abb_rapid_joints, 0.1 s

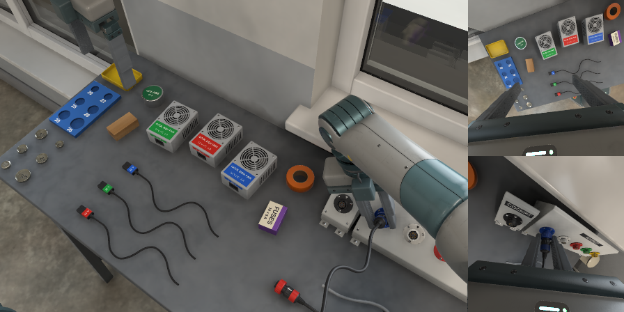R joints 97 3 -109 77 -93 92 -139, 671 -23 82, 14 -37 -92, 50 -78 38, 26. L joints -16 118 20 107 116 -84 24, 481 505 282, 0 0 -100, 0 -100 0, 128. Torso joints 636. Base. Camera 233 -140 858, 37 45 -81, 71 -70 -6
T_ROB_R: MoveAbsJ [96.5,2.7,-108.5,76.6,-93.5,92.0,-138.8], vmax, fine, tool0;
T_ROB_R: g_MoveTo 25.6;
T_ROB_L: MoveAbsJ [-16.0,117.9,19.6,106.7,116.1,-83.9,24.1], vmax, fine, tool0;
T_ROB_L: g_MoveTo 128.0;
Set_torso [636.1];
Set_base [0.0,0.0,0.0];

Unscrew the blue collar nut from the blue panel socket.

T_ROB_R: MoveAbsJ [97.6,-0.8,-112.6,78.0,-97.3,94.2,-144.1], vmax, fine, tool0;
T_ROB_R: g_MoveTo 0.2;
Set_base [-0.1,0.2,0.0];
